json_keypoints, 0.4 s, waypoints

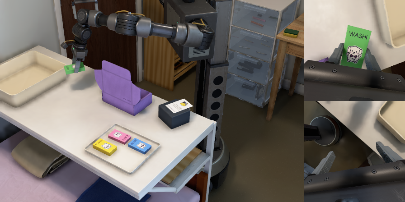R 569 -238 1138, 0 27 -96, 100 -1 0, 110. L 685 62 990, 26 -3 -97, 6 -100 4, 53. Base. Camera 819 2009 2124, -22 -79 -58, -96 27 0
{"right": {"points": [568.6, -270.6, 1253.4, 503.6, -237.0, 1138.2, 633.6, -238.4, 1137.8]}, "left": {"points": [653.8, 65.1, 1105.6, 686.8, 25.2, 991.3, 682.5, 98.3, 988.1]}, "base": [0.0, 0.0, 0.000]}

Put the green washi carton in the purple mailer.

{"right": {"points": [568.3, -269.7, 1253.7, 503.5, -236.2, 1138.4, 633.5, -237.6, 1138.2]}, "left": {"points": [557.1, 7.5, 1104.5, 596.2, -20.8, 989.1, 578.2, 47.9, 987.9]}, "base": [0.2, 0.0, 0.000]}
